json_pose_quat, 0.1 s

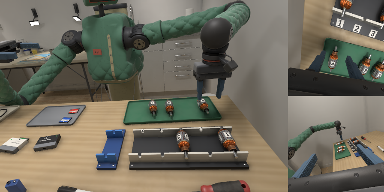R 650 -76 1095, -8 99 -7, 99 7 -7, 110. L 635 586 893, -1 0 -100, 15 -99 0, 56. Camera 1171 467 1184, -86 -19 -47, -16 98 -10
{"right": {"position": [0.650, -0.076, 1.095], "rotation": [0.517, -0.516, -0.519, -0.445], "gripper": 0.110}, "left": {"position": [0.635, 0.586, 0.893], "rotation": [0.001, 0.997, 0.073, -0.003], "gripper": 0.056}}

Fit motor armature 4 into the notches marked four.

{"right": {"rotation": [0.516, -0.517, -0.519, -0.445]}, "left": {"position": [0.597, 0.580, 0.883], "rotation": [0.000, 0.997, 0.078, -0.007]}}
